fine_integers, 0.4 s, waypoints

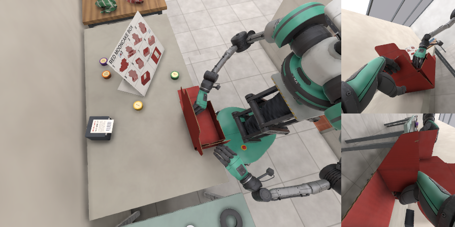R 537 -79 798, 70 3 -72, 2 100 6, 0, tips 17 44 120, 20 57 123, 4 56 123, -13 56 122, -28 57 109. L 474 198 879, 34 -70 -63, -26 58 -77, 51, tips 15 -14 124, 21 -80 126, 4 -80 125, -12 -80 122, -28 -82 109. Base. Camera 717 282 1639, -6 -40 -91, -98 22 -3
53718,-7931,79782,504,23713,656,0,1733,4450,12042,2046,5665,12348,439,5622,12342,-1263,5564,12170,-2799,5746,10949,47394,19845,87902,-5813,26100,-12325,5092,1487,-1370,12446,2117,-7967,12586,434,-7956,12545,-1213,-8033,12158,-2769,-8215,10920,0,0,0

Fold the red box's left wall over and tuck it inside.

53831,-8318,78059,429,23926,464,0,1868,6125,11238,2047,4414,11908,424,5319,12192,-1261,5585,12161,-2790,5793,10950,48806,14401,87562,-4178,27603,-11390,6036,1489,-929,12450,2093,-8801,12552,433,-8365,12544,-1216,-8441,12158,-2772,-8645,10921,2,0,-1
